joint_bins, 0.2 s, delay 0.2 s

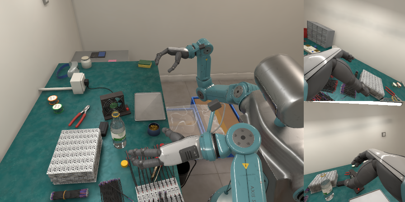R joints 39 49 49 129 -107 93 -121, 482 -415 310, 61 59 -52, 78 -55 30, 54, tips 15 12 124, 24 80 126, 6 83 125. L joints 115 34 -55 125 48 -99 137, 579 74 364, 57 -68 -46, -77 -64 0, 96, tips 15 12 123, 21 -106 124, 4 -106 125. Torso joints 113. Camera 602 406 780, -6 -77 -64, -100 7 1

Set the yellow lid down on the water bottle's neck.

158 137 62 129 99 117 147 122 128 128 128 128 128 128 128 127 128 111 134 133 128 125 147 115 255 128 128 128 128 128 128 128 128 128 128
